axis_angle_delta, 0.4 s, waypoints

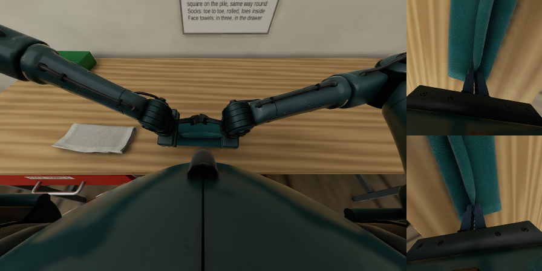R 391 -83 857, 41 -3 -91, 91 -6 41, 4. L 398 101 855, 40 -3 -92, -91 7 -40, 5. Base. Head 0 55. Camera 101 0 1272, 58 0 -82, 0 -100 0

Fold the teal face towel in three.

right position: -1.2 0.2 -0.2; rotation: 0.01 1.00 -0.01 1.8; gripper: 1.5
left position: -0.3 0.3 -0.2; rotation: 0.15 0.99 0.00 1.8; gripper: 2.0
base: 0.0 0.0 0.0
